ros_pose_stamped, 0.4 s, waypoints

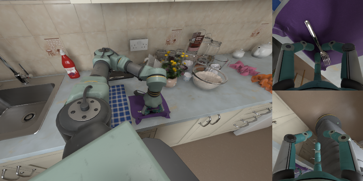R 356 -171 1020, 0 0 -100, -100 0 0, 37, tips 0 -26 147, 23 13 146, -24 14 147. L 325 286 923, 0 0 -100, 44 90 0, 23, tips 0 20 132, 17 -10 132, -16 -9 132. Base. Head 55 45. Camera 72 68 1414, 40 58 -71, 82 -57 0
right_pose: {position: {x: 0.3563, y: -0.1711, z: 1.0198}, orientation: {x: -0.707, y: 0.707, z: -0.001, w: 0.000}}
right_gripper: {position: 0.0375}
right_thumb: {thumb_x: 0.0000, thumb_y: -0.0264, thumb_z: 0.1465}
right_index: {index_x: 0.0230, index_y: 0.0134, index_z: 0.1463}
right_middle: {middle_x: -0.0235, middle_y: 0.0137, middle_z: 0.1466}
left_pose: {position: {x: 0.3253, y: 0.2865, z: 0.9230}, orientation: {x: -0.225, y: -0.974, z: 0.001, w: 0.000}}
left_gripper: {position: 0.0229}
left_thumb: {thumb_x: 0.0000, thumb_y: 0.0203, thumb_z: 0.1325}
left_index: {index_x: 0.0165, index_y: -0.0095, index_z: 0.1325}
left_middle: {middle_x: -0.0164, middle_y: -0.0094, middle_z: 0.1320}
base: {forward: 0.0000, left: 0.0000, turn_left: 0.000}
head: {pan: 0.960, tilt: 0.784}

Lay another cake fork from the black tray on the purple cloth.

right_pose: {position: {x: 0.3561, y: -0.1710, z: 1.0199}, orientation: {x: -0.707, y: 0.707, z: -0.001, w: 0.000}}
right_gripper: {position: 0.0371}
right_thumb: {thumb_x: 0.0000, thumb_y: -0.0261, thumb_z: 0.1464}
right_index: {index_x: 0.0236, index_y: 0.0139, index_z: 0.1468}
right_middle: {middle_x: -0.0235, middle_y: 0.0135, middle_z: 0.1467}
left_pose: {position: {x: 0.3248, y: 0.2875, z: 0.9362}, orientation: {x: -0.225, y: -0.974, z: 0.001, w: 0.000}}
left_gripper: {position: 0.0254}
left_thumb: {thumb_x: 0.0000, thumb_y: 0.0201, thumb_z: 0.1327}
left_index: {index_x: 0.0173, index_y: -0.0103, index_z: 0.1326}
left_middle: {middle_x: -0.0174, middle_y: -0.0099, middle_z: 0.1321}
head: {pan: 0.957, tilt: 0.784}
